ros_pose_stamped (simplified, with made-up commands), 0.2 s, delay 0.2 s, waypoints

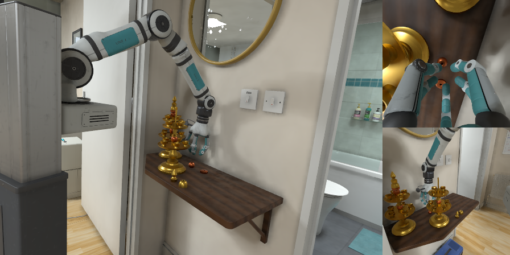R 599 -211 88, -1 11 -99, 39 -91 -10, 39, tips 0 -27 146, 26 -8 146, 16 22 146, -17 22 146, -26 -9 146. Base. Camera -397 -694 384, 87 46 -16, 48 -87 9
pose: {position: {x: 0.5994, y: -0.2109, z: 0.0881}, orientation: {x: -0.978, y: -0.201, z: -0.006, w: 0.053}}
gripper: {position: 0.0391}
thumb: {thumb_x: 0.0000, thumb_y: -0.0273, thumb_z: 0.1462}
index: {index_x: 0.0263, index_y: -0.0085, index_z: 0.1463}
middle: {middle_x: 0.0164, middle_y: 0.0222, middle_z: 0.1462}
ring: {ring_x: -0.0165, ring_y: 0.0222, ring_z: 0.1463}
little: {little_x: -0.0260, little_y: -0.0085, little_z: 0.1464}
base: {forward: 0.0000, left: 0.0000, turn_left: 0.000}

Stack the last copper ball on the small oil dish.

pose: {position: {x: 0.5930, y: -0.2042, z: 0.0580}, orientation: {x: -0.979, y: -0.188, z: 0.028, w: 0.074}}
gripper: {position: 0.0392}
thumb: {thumb_x: 0.0000, thumb_y: -0.0264, thumb_z: 0.1472}
index: {index_x: 0.0270, index_y: -0.0083, index_z: 0.1463}
middle: {middle_x: 0.0157, middle_y: 0.0225, middle_z: 0.1460}
ring: {ring_x: -0.0174, ring_y: 0.0229, ring_z: 0.1472}
little: {little_x: -0.0264, little_y: -0.0088, little_z: 0.1465}
base: {forward: 0.0005, left: -0.0003, turn_left: 0.000}
